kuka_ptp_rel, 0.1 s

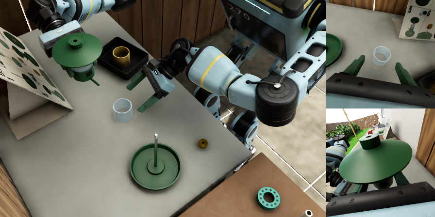R joints 99 23 -30 56 -72 84 -63, 677 -139 249, 7 95 -31, 100 -8 0, 59. L joints 116 10 -102 105 30 -74 -89, 554 -74 74, 72 -25 -64, -32 -95 1, 85. Torso joints 337. Camera 948 444 889, -42 -42 -80, -73 68 2

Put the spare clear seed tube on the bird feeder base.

R: PTP_REL {A1 0.02, A2 -0.02, A3 -0.01, A4 -0.07, A5 0.00, A6 0.01, A7 -0.04}
R: GRIP(43.7)
L: PTP_REL {A1 -0.32, A2 -0.26, A3 -0.18, A4 -0.86, A5 -0.26, A6 0.55, A7 -0.13}
